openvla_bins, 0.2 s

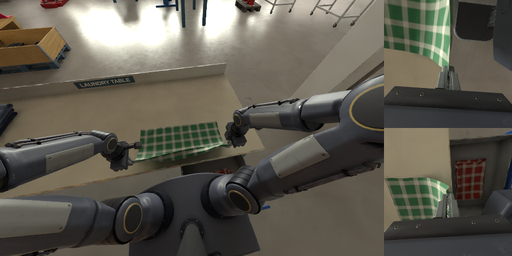R 195 78 654, 0 53 85, 20 83 -52, 3. L -290 162 599, -1 53 85, 20 83 -51, 2. Base. Head -12 57. Camera 1569, 0 -54 -84

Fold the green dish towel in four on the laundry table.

128 129 128 128 128 128 14 129 129 128 127 129 127 0 128 128 128 128 128
